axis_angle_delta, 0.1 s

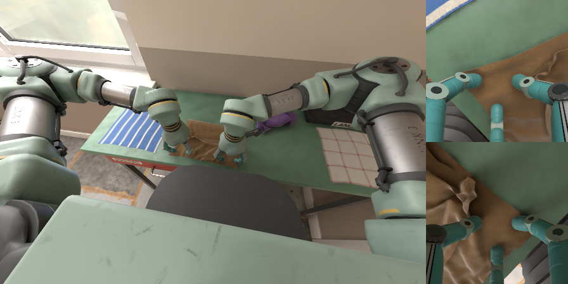R 368 -5 757, 8 0 -100, -100 -1 -8, 46, tips 0 -31 147, 27 16 146, -27 15 147. L 372 189 757, 7 0 -100, 100 1 7, 46, tips 0 31 146, 27 -15 147, -27 -16 147. Base. Head 10 56. Camera 95 13 1246, 55 10 -83, 17 -99 0

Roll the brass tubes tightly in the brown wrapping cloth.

right position: 0.0 0.0 0.0; gripper: 4.0; thumb: 0.0 0.6 0.0; index: -0.4 -0.2 0.1; middle: 0.5 -0.3 0.0
left position: 0.0 0.0 0.0; gripper: 4.0; thumb: 0.0 -0.5 0.0; index: -0.5 0.2 0.0; middle: 0.5 0.3 0.0
base: 0.0 0.0 0.0
